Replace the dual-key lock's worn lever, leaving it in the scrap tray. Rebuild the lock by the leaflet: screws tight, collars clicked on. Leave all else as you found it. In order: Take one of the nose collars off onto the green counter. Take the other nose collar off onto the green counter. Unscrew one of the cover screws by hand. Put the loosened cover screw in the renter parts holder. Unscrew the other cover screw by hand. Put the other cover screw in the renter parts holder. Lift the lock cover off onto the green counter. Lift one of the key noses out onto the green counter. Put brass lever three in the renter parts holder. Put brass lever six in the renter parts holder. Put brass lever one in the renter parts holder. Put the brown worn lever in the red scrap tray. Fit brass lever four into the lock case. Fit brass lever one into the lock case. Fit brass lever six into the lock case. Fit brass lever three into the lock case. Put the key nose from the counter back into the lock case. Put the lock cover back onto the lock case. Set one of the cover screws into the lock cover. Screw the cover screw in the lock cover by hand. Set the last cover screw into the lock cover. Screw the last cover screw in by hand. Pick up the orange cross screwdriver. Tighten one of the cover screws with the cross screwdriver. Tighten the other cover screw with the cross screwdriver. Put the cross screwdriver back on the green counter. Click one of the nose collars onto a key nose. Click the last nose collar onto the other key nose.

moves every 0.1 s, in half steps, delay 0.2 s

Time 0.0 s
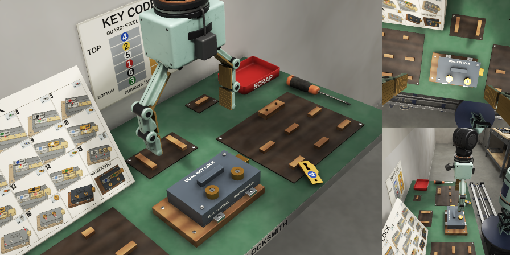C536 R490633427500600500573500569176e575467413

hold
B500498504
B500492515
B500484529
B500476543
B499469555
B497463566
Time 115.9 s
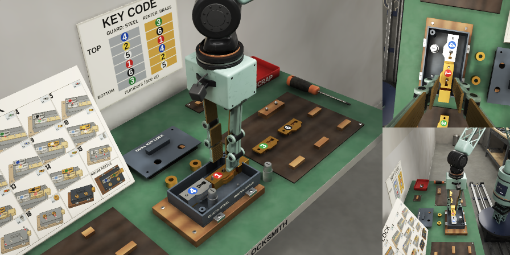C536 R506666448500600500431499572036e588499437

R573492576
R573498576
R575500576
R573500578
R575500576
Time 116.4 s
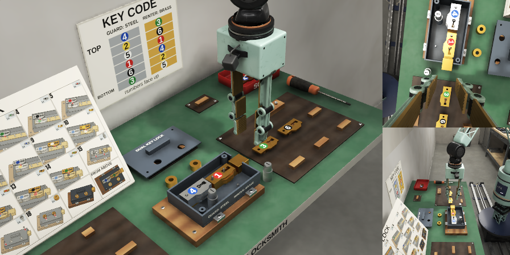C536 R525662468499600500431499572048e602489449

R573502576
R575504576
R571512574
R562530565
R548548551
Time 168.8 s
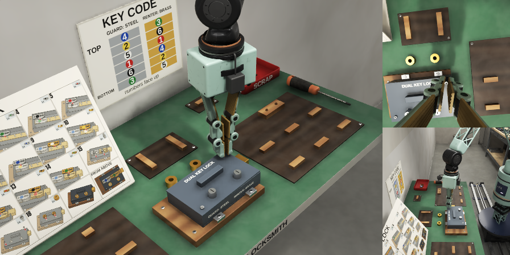C536 R505668458497600499587503549007e588499444

R502506504
R505504505
R504504504
R506506501
R506506499502500498500
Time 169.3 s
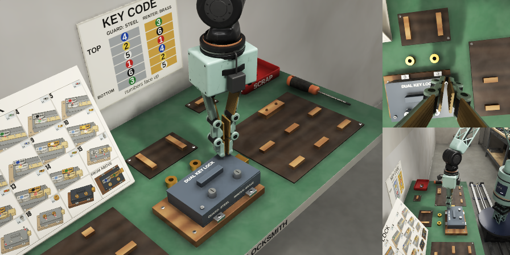C536 R505668458496600499587504549007e589499444

R506506497
hold
hold
R502506500
R500504500
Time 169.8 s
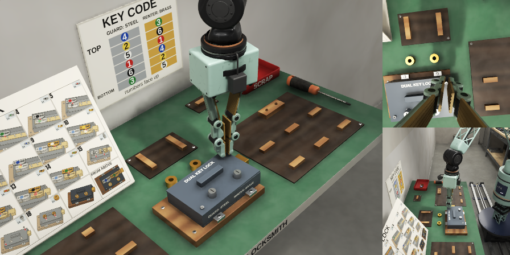C536 R505668458496600500587503549007e589499444

R498506498
hold
hold
R500504498
R498504496
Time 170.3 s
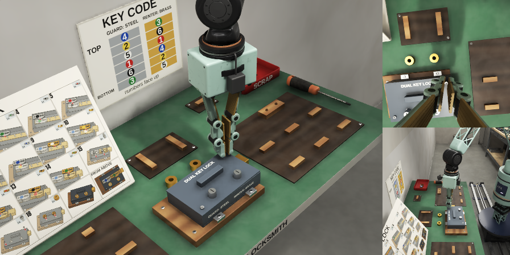C536 R505668458497600500587502549007e589499443

hold
R498506498
R496506498
hold
R494504501
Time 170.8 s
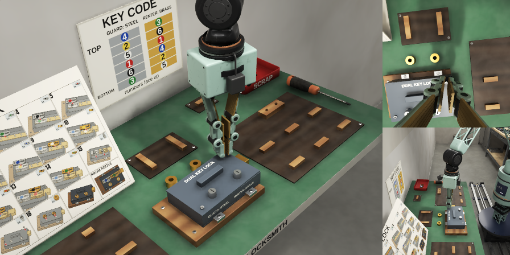C536 R505668457497600500587502549007e588499443

R492504501
hold
R490504503
R500500500500500500500
hold
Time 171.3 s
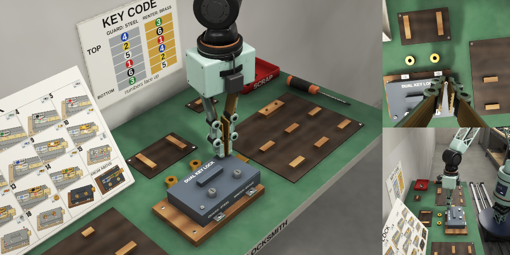C536 R504668458498600500587502549007e588500443

hold
hold
hold
hold
hold
hold
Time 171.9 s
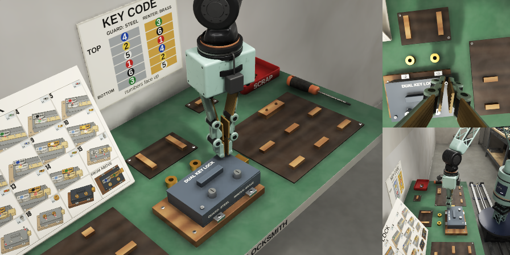C536 R504668457498600500587502549007e588500443

R502500502500500498500
R504500504
R506500503502500496500
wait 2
R504502500
R504506500
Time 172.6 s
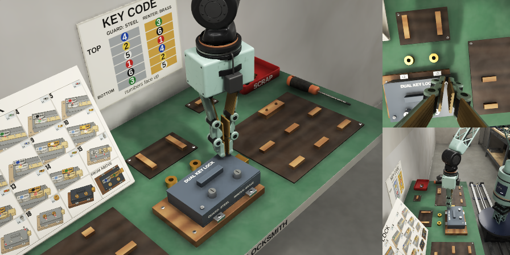C536 R505668458500600500587500549007e588500443

R504508502
hold
R504510502
hold
hold
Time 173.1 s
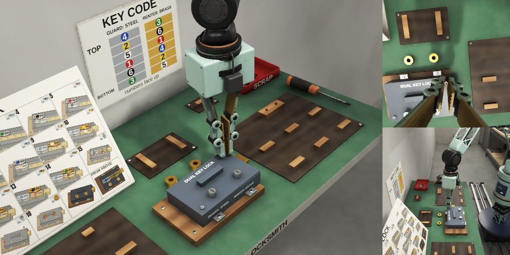C536 R505668458500600500587500549007e588500443

R500504500
R498500500
R498488500
R500476502
R510466517500508502500
R522466536500516500500
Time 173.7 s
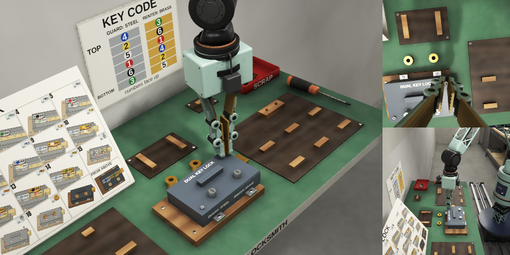C536 R505666458501600500587499549007e588499443

R540474564498528500500
R552486585498538500500
R559496596500544498500
R559498596500544498500
R559500596502542498500
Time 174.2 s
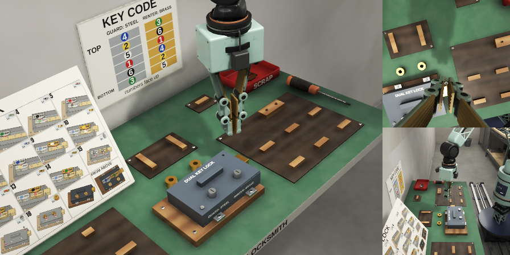C536 R512660470499600500595501532007e596494450

R560502598504542498500
R560500598504544498500
R559500596502544498500
R559502596502542498500
R557506594502542498500
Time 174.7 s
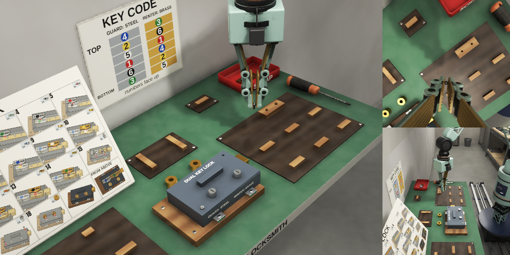C536 R530660498499600499599501488007e606491467

R552522587504538498500
R545542571504532498500
R530558547504522498500
R515558524504512498500
R503540508
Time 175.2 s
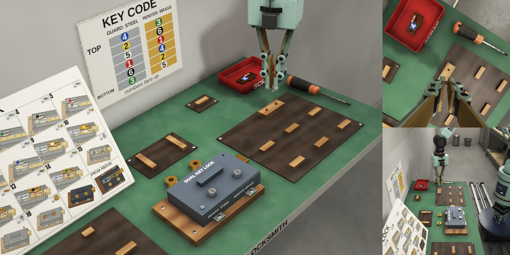C536 R542665518499600498590500457007e610492479

R500518500
R500504498
hold
hold
R500504498
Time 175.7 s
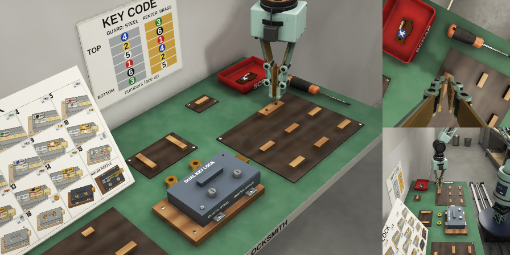C536 R544673522500600500588500453007e607497482

R500508498
R500516498
R500522500
R498526500
R500522500
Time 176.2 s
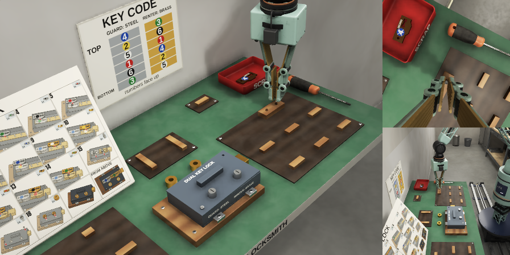C536 R544676521501600500588499453007e606498483

R500514500
R500506500
R500504500500500500500
hold
R500500500
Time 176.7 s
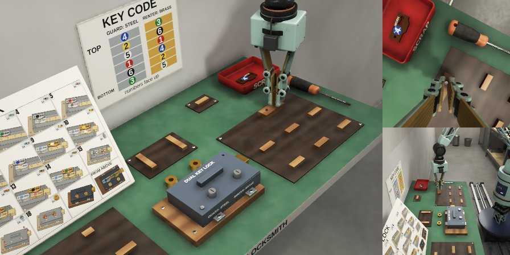C536 R544679521500600500588500453007e604500484

hold
hold
hold
R500500500500500500510
hold
hold
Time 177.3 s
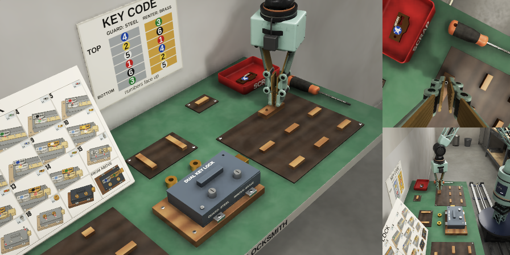C536 R544679521500600500588500453007e604500484

hold
hold
R500494500
R500484498
R497454492
R490426481500498500500
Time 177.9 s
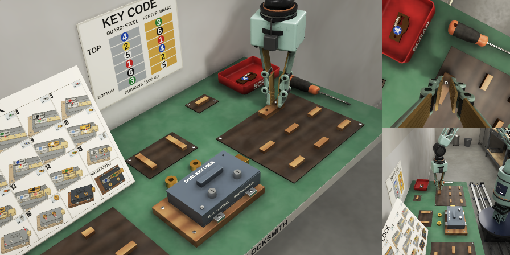C536 R544679521500600500588500453017e604500484

R479422456500494500500
R466442431500490500495
R453470411500490498500
R450488399498488498500
R446500396498488500500
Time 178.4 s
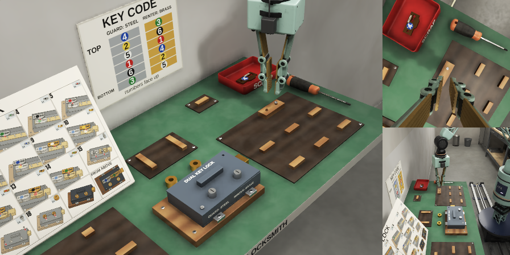C536 R540664513499600500590501456016e609491474

R448502395498488500500
R448500395498488500500
R448502397498486500500
R448500395496486500500
R445500394496488502500
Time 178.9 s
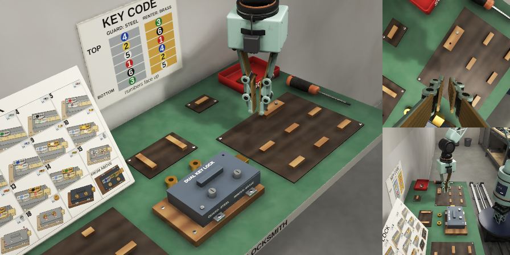C536 R525662483501600501594500467012e600492455

R448502397496488502500
R450502395496488502500
R448502395496488502500
R448502395498486500500
R446500398498486502500
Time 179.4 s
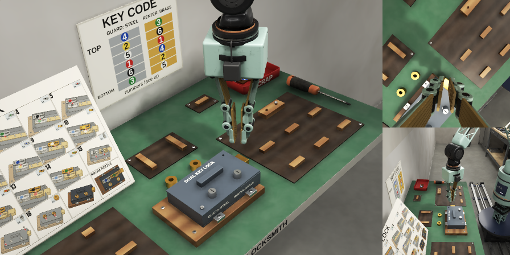C536 R511662456501600501598500478012e593495440

R448502397496488502500
R448502395496488502500
R448504397496488502500
R456512413498490502500
R469518437498492502500
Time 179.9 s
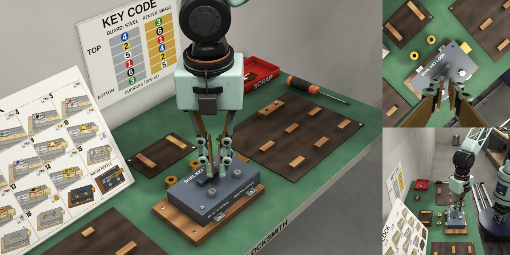C536 R497662428501600501599499490012e585501424

R482518466
R493514489
R500504500496500502500
hold
R500500502
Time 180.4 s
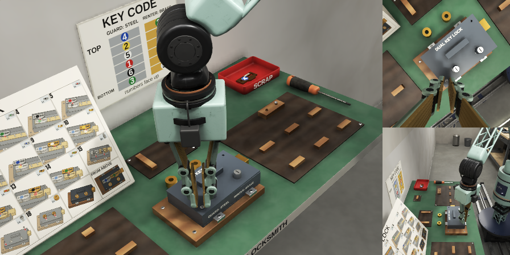C536 R491666416501600501600499494012e581505419

hold
hold
R500508500
R500518502
R500522502
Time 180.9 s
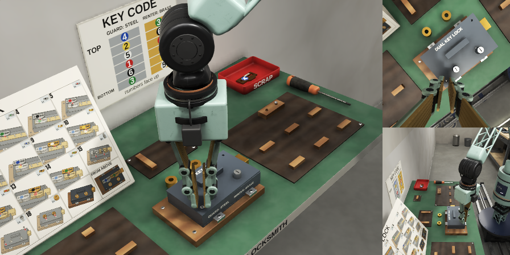C536 R492666417500600500600500495012e581505420

R500518500
R500510500
hold
R500500500
R500500500500500500488
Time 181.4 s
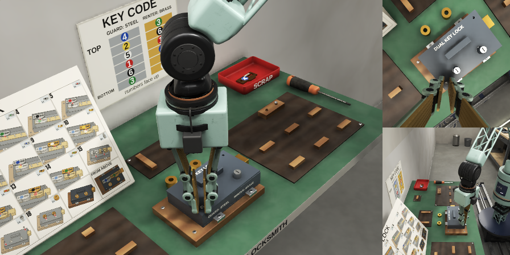C536 R492670417500600500600500495012e580507420

hold
R500500500
hold
hold
hold
R498500500500488500500
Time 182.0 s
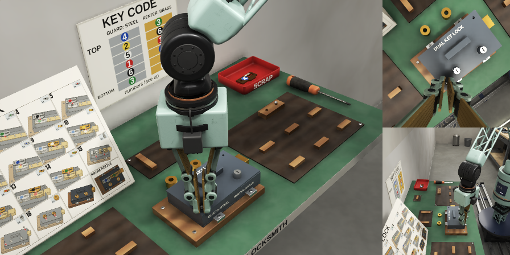C536 R492670417500600500600500495007e580507420

R498500500500456500500
R498500500500428500500
R500500500500418500500
R500500500500416500500
R500500500500416500500
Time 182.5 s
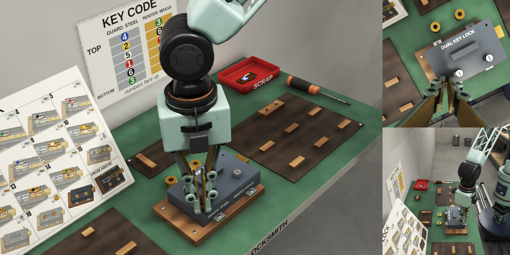C536 R492670417500600500595500530007e579507420

R500500500500416500500
R500500500500416500500
R500500500500428500510
R500500500500458500505
hold
